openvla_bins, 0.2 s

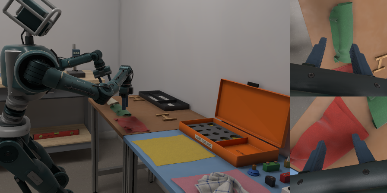R -117 57 1679, -3 97 24, 14 -23 96, 51. L -247 -71 1883, 28 90 34, 96 -29 -2, 46. Base. Camera 526, 3 -97 -23

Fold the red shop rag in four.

126 129 133 127 158 135 118 127 128 129 126 123 128 106 128 128 128
